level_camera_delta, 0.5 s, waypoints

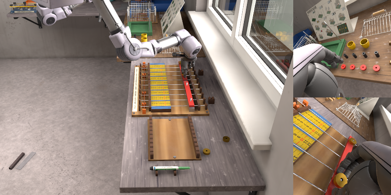R 196 694 1340, 1 100 -2, 2 1 100, 28, tips 15 25 124, 22 68 125, 5 68 125, -11 40 65, -27 38 59. L -282 553 1893, 0 100 0, -76 0 -65, 96, tips 15 12 123, 26 -105 124, 5 -106 125, -16 -106 122, -40 -102 103. Base. Camera 743, -1 53 85, 100 1 0

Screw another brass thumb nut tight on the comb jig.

R501499501501382501499t500500500i500500500m500499500r500500500l500500500 L500500500t500500500i500500500m500500500 B500500500
